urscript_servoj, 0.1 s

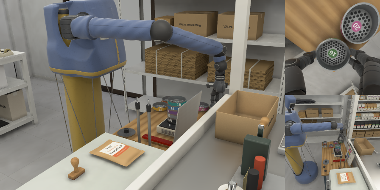R joints 91 -6 -115 63 -68 12 33, 846 195 807, 0 0 -100, -61 79 0, 94, tips 0 -59 177, 15 58 178, -15 58 178. Torso joints 719. Base. Camera 1410 -1474 1556, -53 77 -36, 83 55 -4
servoj([1.5914, -0.1000, -2.0144, 1.0996, -1.1815, 0.2119, 0.5794])
rq_move(98)
set_thumb([0.000, -0.059, 0.177])
set_index([0.015, 0.058, 0.178])
set_middle([-0.015, 0.058, 0.178])
set_torso([0.719])
set_base([0.000, 0.000, 0.0000])

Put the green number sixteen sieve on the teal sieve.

servoj([1.6437, -0.0579, -1.9886, 1.1851, -1.2122, 0.2135, 0.5744])
rq_move(123)
set_thumb([0.000, -0.026, 0.172])
set_index([0.015, 0.030, 0.175])
set_middle([-0.015, 0.031, 0.175])
set_base([0.000, 0.000, 0.0001])
